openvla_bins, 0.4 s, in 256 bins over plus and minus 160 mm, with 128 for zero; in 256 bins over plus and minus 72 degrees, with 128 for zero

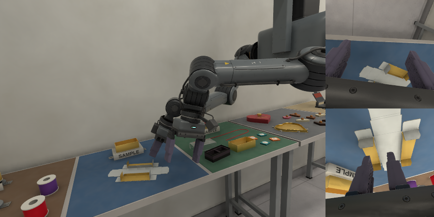R -38 179 688, -41 89 20, -5 20 -98, 26. L 64 159 534, -19 98 7, -91 -15 -39, 94. Base. Camera 377, -10 -98 -19

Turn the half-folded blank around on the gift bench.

115 144 136 127 130 117 70 128 128 128 128 128 128 255 128 128 128
